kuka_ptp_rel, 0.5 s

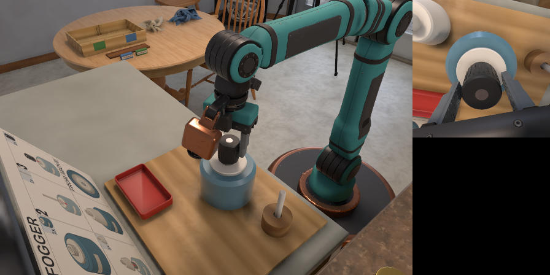R joints 22 1 90 0 89 -26, 625 -223 164, 0 1 -100, -7 100 1, 61. Camera 1109 20 635, -65 -41 -63, -53 85 -1

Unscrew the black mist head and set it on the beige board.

PTP_REL {A1 0.00, A2 0.05, A3 -0.06, A4 0.03, A5 0.05, A6 59.67}
